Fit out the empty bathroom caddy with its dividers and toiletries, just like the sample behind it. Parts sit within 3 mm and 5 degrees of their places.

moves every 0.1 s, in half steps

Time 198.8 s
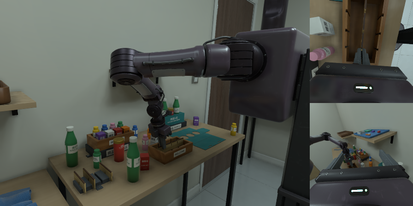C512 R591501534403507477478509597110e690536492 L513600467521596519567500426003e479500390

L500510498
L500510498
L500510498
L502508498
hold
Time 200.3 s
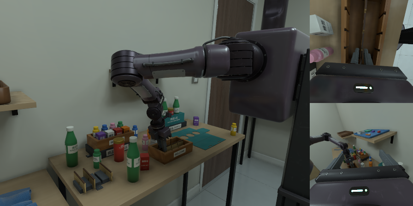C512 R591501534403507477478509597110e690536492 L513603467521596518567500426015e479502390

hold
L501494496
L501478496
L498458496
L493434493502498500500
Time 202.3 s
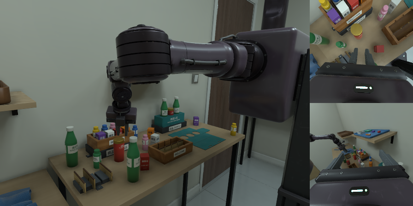C512 R591501534403507477478509597110e690536492 L466571434492590543600506506022e495495335

L433512450508464501500
L433516450508464501500
L435520450508464501500
Re500498502 L435522450506464499500e514508486
L433526450506464499500
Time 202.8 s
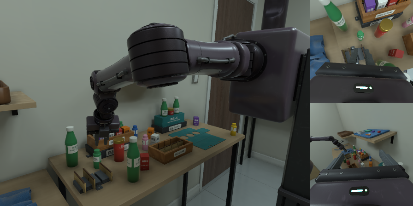C512 R591501534403507477478509597110e690536492 L447576421477587544592504540022e501496329

L431532450508464501500
L435546448508464501500
L442552453506466501500
L460558467504476501500
L478554483504488501500
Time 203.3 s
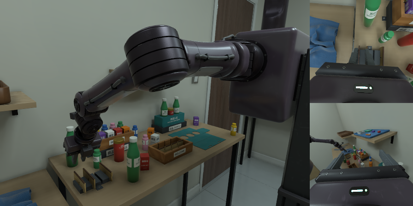C512 R591501533403507477478509597110e690536492 L430589409464584540575501566022e500496330

L493536493502496500500
L502518498500498500500
L504506499
hold
hold
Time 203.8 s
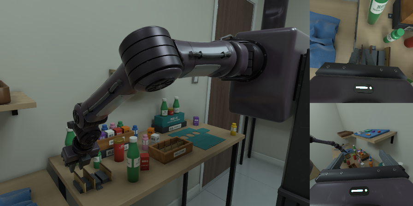C512 R591501534403507477478509597110e690536492 L429595408463584540574500568022e498496332

hold
hold
hold
L502498502
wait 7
L502500500
L501510504
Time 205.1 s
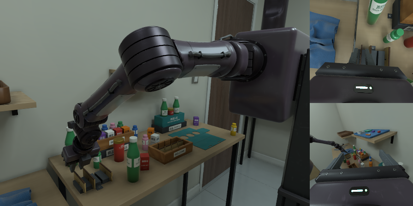C512 R591501534403507477478509597110e690536492 L429595408463584540574500567022e498496332

L497522506500502500500
L497530506
L498534502500500500478
L500524500
L502514498
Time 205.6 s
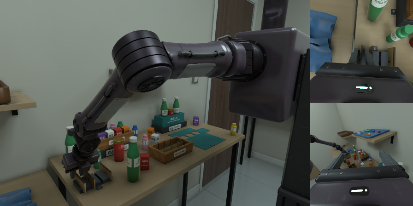C512 R591501534403507477478509597110e690536492 L428603410464584540574500567022e494497337

L502504500
hold
hold
hold
hold
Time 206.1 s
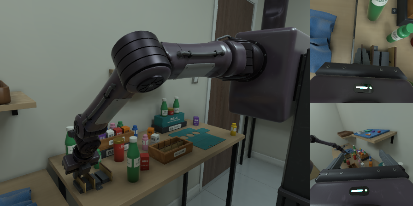C512 R591501534403507477478509597110e690536492 L428603410464584540574500567003e494497338

hold
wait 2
L502488498
L502476498
L502464500
L504454503
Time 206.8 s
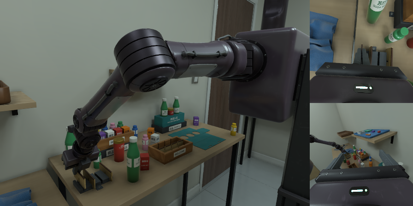C512 R591501534403507477478509597110e690536492 L428598410463584540574500567003e495497335

L508436513
L518424530
L531428551
L541438567
L550450578
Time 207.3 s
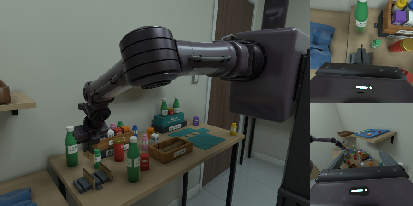C512 R591501534403507477478509597110e690536492 L436580422463584540574500567003e498495333

L555460584
L561470581
L566476578
Re500498502 L572482576e466490551
L576486573
